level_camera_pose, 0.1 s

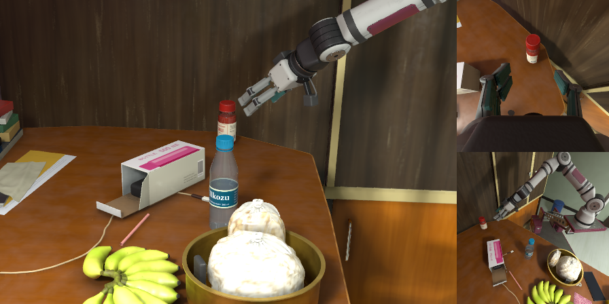R 86 495 1474, -49 70 52, 72 0 69, 81. Camera 632, 1 39 92, 100 -2 0
R522624618451570552572500569081

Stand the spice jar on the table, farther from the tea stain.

done
